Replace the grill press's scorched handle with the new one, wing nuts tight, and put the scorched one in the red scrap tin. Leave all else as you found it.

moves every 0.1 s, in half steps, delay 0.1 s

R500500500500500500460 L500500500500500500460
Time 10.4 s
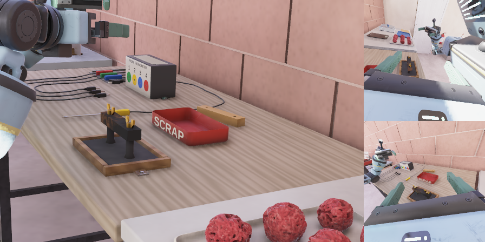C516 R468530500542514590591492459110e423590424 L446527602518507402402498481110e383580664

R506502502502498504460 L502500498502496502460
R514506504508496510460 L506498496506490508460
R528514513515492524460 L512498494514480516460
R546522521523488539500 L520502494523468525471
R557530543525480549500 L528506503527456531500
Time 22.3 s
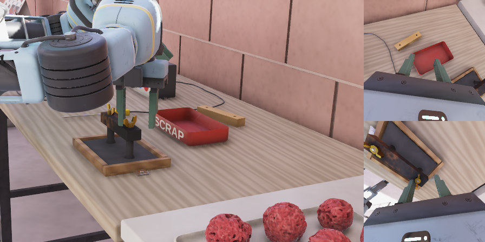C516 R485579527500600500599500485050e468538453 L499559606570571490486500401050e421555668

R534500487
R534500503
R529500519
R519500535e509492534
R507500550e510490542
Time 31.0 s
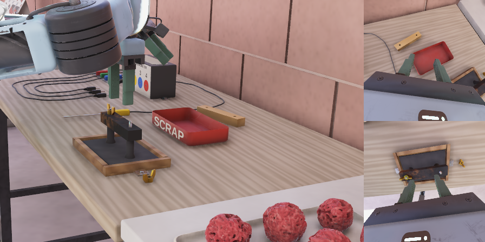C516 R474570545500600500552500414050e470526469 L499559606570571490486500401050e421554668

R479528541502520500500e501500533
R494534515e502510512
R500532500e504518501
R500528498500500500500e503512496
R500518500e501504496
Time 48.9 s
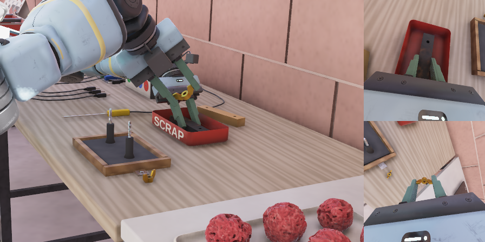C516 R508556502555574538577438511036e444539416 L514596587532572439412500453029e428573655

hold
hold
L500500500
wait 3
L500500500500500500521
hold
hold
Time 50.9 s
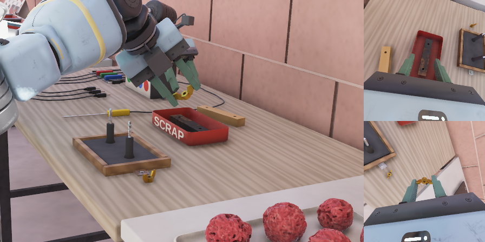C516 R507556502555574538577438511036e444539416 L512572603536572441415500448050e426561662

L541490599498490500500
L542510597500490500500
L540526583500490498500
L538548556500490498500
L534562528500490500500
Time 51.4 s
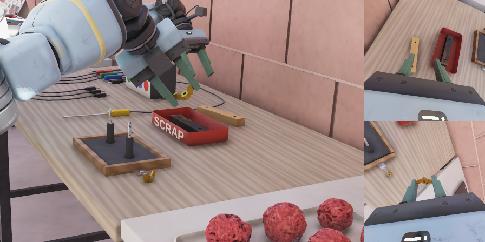C516 R508556502555574538577438511036e444539416 L523573628542571444420500440050e427560661

L528566500500492500500
L520558487500494498500
L512544488
L507526491500498500500
hold
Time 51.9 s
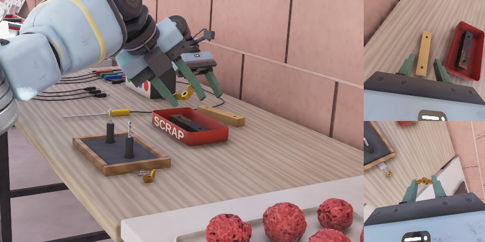C516 R508556502555574538577438511036e444539416 L529587628545571446423500436050e428565659

hold
hold
hold
L503506494
L510512489
L517522480
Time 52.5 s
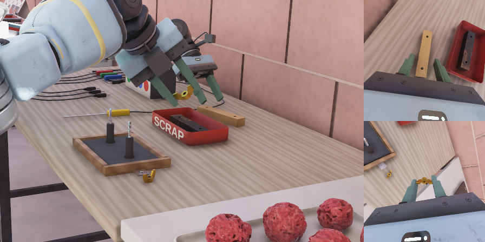C516 R508556502555574538577438511036e444539416 L529589626545571446423499436050e429566657

L522528475
L520530475
L517526480
L512520486
L508514487
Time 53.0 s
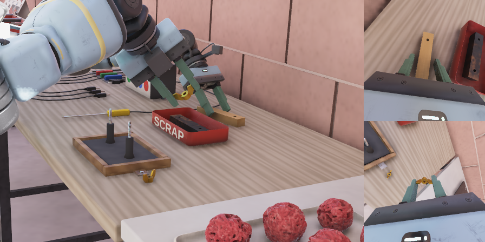C516 R508556502555574538577438511036e444539416 L534596621545571446423500436050e433567652

L505508495
hold
L500500500
hold
L500500500500500500460
L500500500500500500460
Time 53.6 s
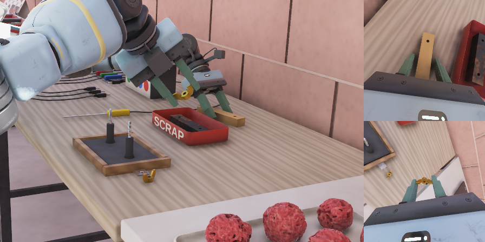C516 R508556502555574538577438511036e444539416 L535598620545571446423500436050e434568651

L500500500500500500460
L500500500500500500470
L500498500
L500488500
L500472500
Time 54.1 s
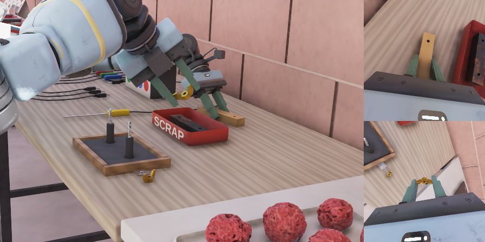C516 R508556502555574538577438511036e444539416 L535597620545571446424499436029e434567651

L500450500
L500428498
L498408498500504500500
L493398493500506500500
L476408470500506500500
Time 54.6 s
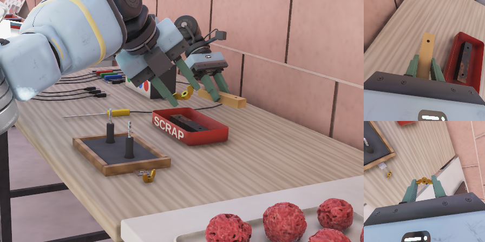C516 R508556502555574538577438511036e444539416 L535579619544571445422500437029e436558652

L460430443500506500500
L445458427500506500500
L436480415500506500500
L435496411
L433498409498506500500
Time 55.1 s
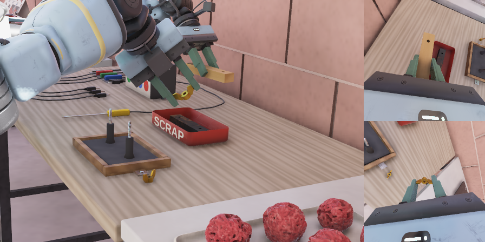C516 R508556502555574538577438511036e444539416 L522566602542572444420500441029e432558657

L433496411498506500500
L434494413500506500500
L433494411500506500500
L433496409500506500500
L433496409500508500500
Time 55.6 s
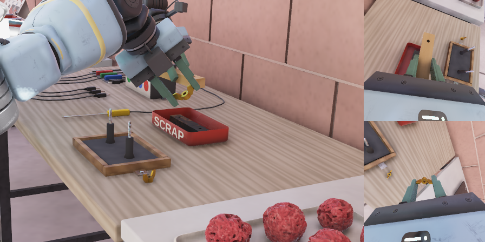C516 R508556502555574538577438511036e444539416 L504565578539571442417501444029e432561656

L433494411498508500500
L434494413498508500500
L433496411500508502500
L435496411500506502500
L438500418500506500500
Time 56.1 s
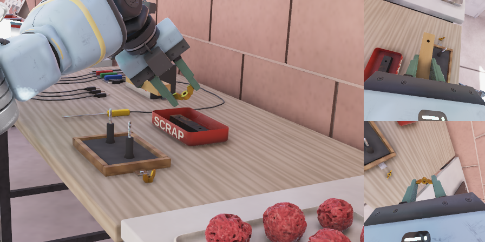C516 R508556502555574538577438511036e444539416 L486564553535571440413500450029e438561648

L451518436500506500500
L468536459e507516483
L485540479e499518496
L495530493
L498516500
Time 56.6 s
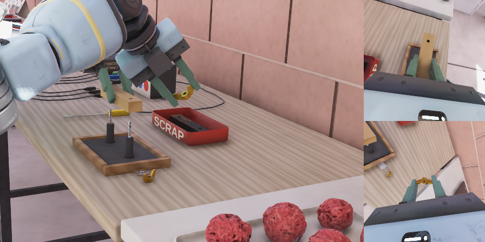C516 R508556502555574538577438511036e444539416 L477570541533572439412500452029e440563643

hold
hold
hold
L502502500
L502504502
L502508502
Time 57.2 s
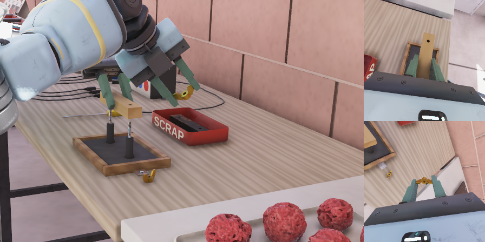C516 R508556502555574538577438511036e444539416 L477573541533572439412500452029e440565644

L500510502
L500510500
L500510500
L500512500
L498512500
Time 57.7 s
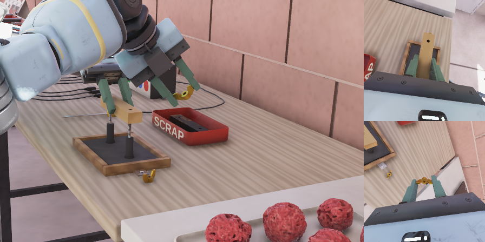C516 R508556502555574538577438511036e444539416 L477576541533572439412500453029e439566644

L500510500
L500510500
L500512500
L500512500
L500512502
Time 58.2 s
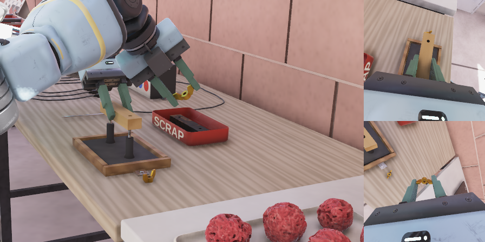C516 R508556502555574538577438511036e444539416 L477579541533571439412500453029e438568644

L500512502
L500512500
L500510500
L500510500
L500510500
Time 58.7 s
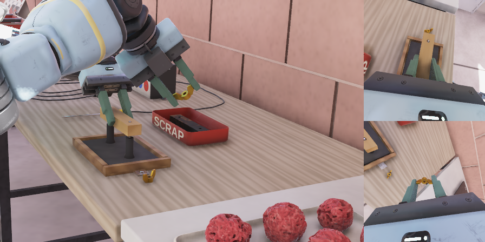C516 R508556502555574538577438511036e444539416 L477582541533572439412500452029e437570645

L500512500
L500512500
L500510500
hold
hold
L500500500
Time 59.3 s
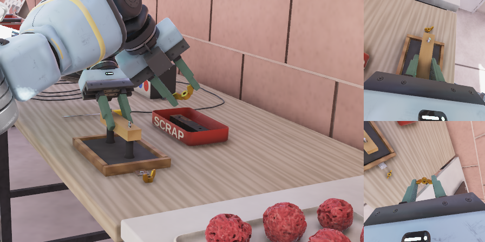C516 R508556502555574538577438511036e444539416 L477584541533571439412500453029e437571645

hold
hold
hold
L500500500500500500521
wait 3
L500498502
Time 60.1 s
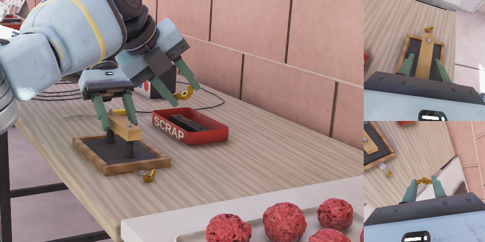C516 R508556502555574538577438511036e444539416 L477584541533571438412500452050e436572645

L497490506
L494474513
L488448524
R498500502 L490428539
R492502511497498504500 L507424562500492500500
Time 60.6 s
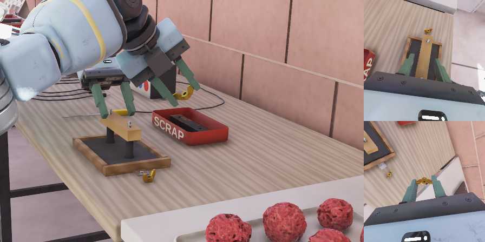C516 R507556502555574538577438511036e444539416 L475574547534571439412500452050e436566649

R484506524495496507500 L526436579500484500500
R471510542488492512500 L547456592500478500500
R458514560483486516500 L562472597500476500500
R448516577479484519500 L568480599500474500500
R441518582476482523500e557468580 L566480597500474500500
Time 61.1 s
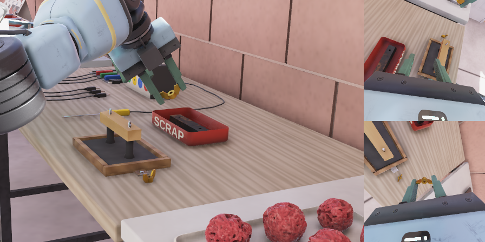C516 R498559515542585533583449525036e453535426 L487562571545571446423500436050e429560660

R439516584476482525500 L566480597500474498500
R439516584476482523500 L564480597500474498500
R437518583476482523500 L561482590500476500500
R437518583476482523500 L555482579500478500500
R439516584476482523500 L538488556500484500500
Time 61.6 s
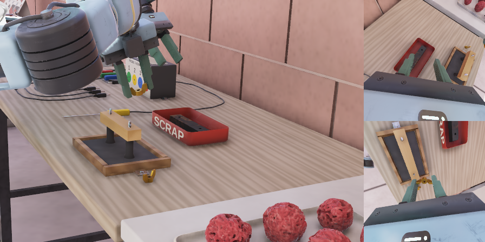C516 R483564535520596519585473546036e464529447 L503557593555571456438500422050e424557665

R441516582476482523500 L521494534500490500500
R444516572479484521500 L510498516e497492504
R455516558481486517500
R472518534490492511500
R490520515497498504500
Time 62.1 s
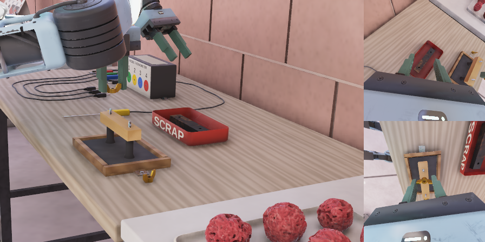C516 R469568554501600500579499561036e470527476 L507556600558571460443500418050e423555666

R498514502e500500500
hold
hold
hold
R502510500
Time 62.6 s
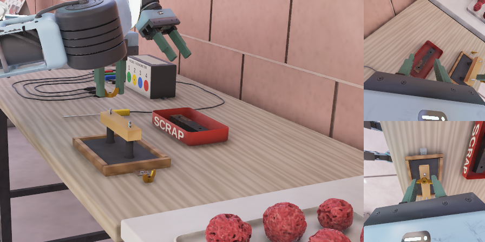C516 R468570554500600500579500561036e470527478 L507556600558571460443500418050e423555666

R504522501
R502530500
R502530500
R500524500
R500516500
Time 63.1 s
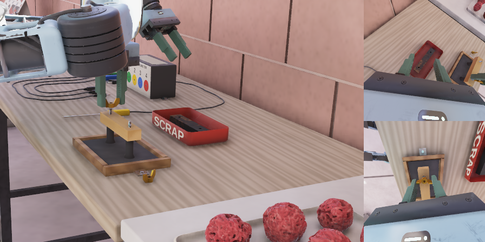C516 R469577555500600500579500561036e471531478 L507556600558571460443500418050e423555666

R500514500
R500512500
hold
R500504500
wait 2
R500504498500544500500
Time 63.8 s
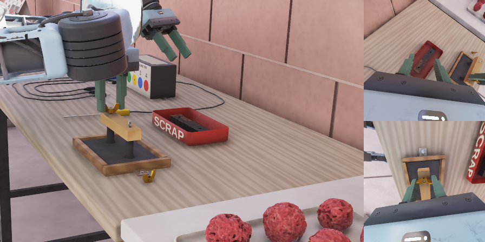C516 R469579555500600500579500561036e471532477 L507556600558571460443500418050e423555666

R500504498500590500500
R500504498500610502500e498484500 Le500500502
R500504498500606502500
R500504498500566500500
R500504498500526500500
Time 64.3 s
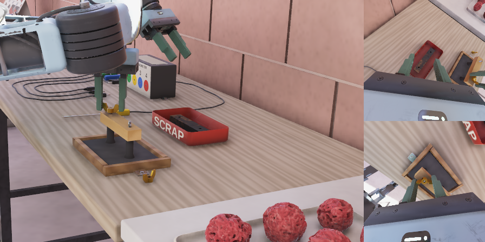C516 R469579554500600500599500486036e471529477 L507556600558571460443500418050e423555666

hold
hold
R500500500
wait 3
R500500500500500500514
hold
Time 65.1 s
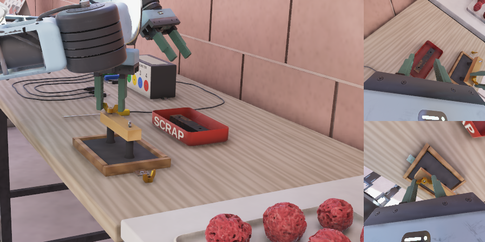C516 R469579554500600500599500484037e471529477 L507556600558571460443500418050e423555666

hold
hold
R500500498
R494500487
R486502474
R471502475
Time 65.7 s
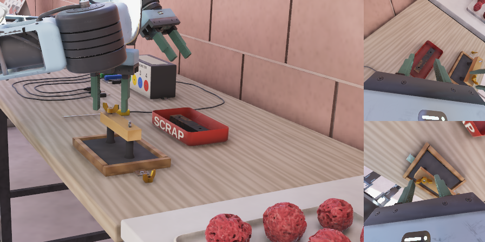C516 R468579553500600500599500484050e471529476 L507556600558571460443500418050e423555666

R459500488
R457498503
R460500512
R472500524
R487500534
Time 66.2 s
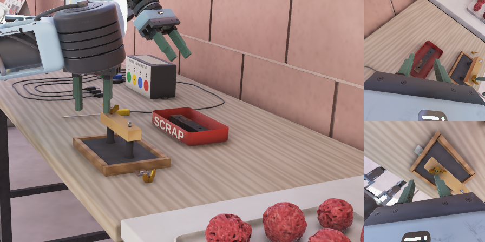C516 R459579551500600500599500483050e470528475 L507556600558571460443500418050e423555666

R502500541
R514502541
R526502528
R535502511
R533500493500500500500
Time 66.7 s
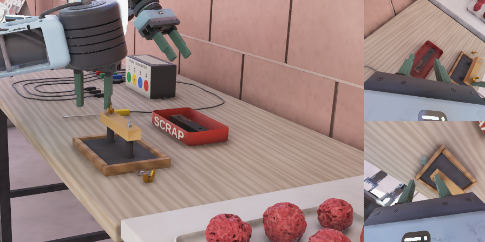C516 R460579560500600500599500483050e470528484 L507556600558571460443500418050e423555666

R529500480
R518500464 L502500500
R502502450
R487502451
R477500466
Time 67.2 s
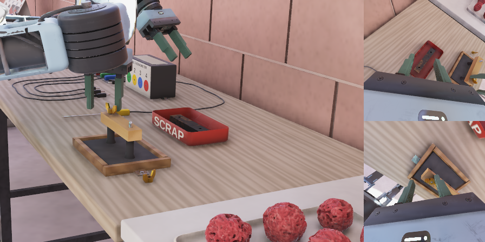C516 R465579555500600500599500484050e471529477 L507556600558571460443500418050e423555666

R467500489e497488491
R465500507
R470500524
R482500538
R499500544
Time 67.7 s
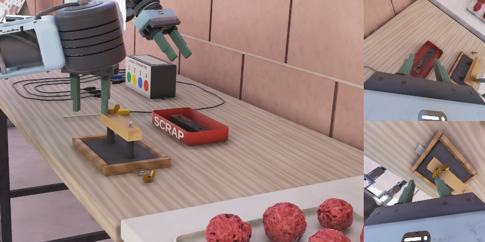C516 R457579553500600500599500483051e470528479 L507556600558571460443500418050e423555666

R512500542
R526500530
R535500511
R533500493
R527502480
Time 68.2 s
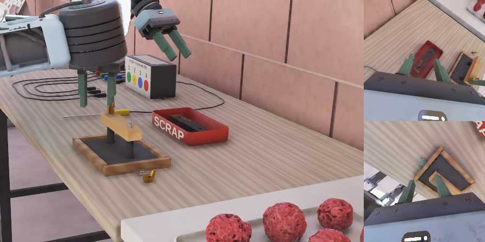C516 R461579561500600500599500483050e470528484 L507556600558571460443500418050e423555666

R516502464
R502502450
R487500451
R477500468
R469500489
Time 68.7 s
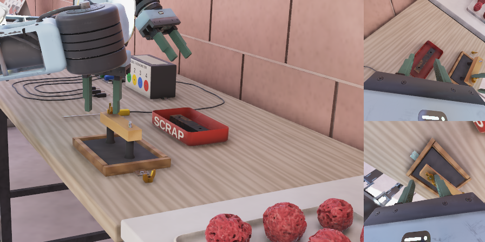C516 R464579552500600500599500484050e471529475 L507556600558571460443500418050e423555666

R467500507
R470500524
R482500538
R500500542
R512500542
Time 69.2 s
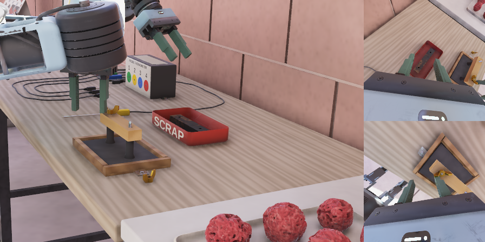C516 R457579555500600499599500483051e470528481 L507556600558571460443500418050e423555666

R524500530
R534500513
R535502495
R529502480
R516502464
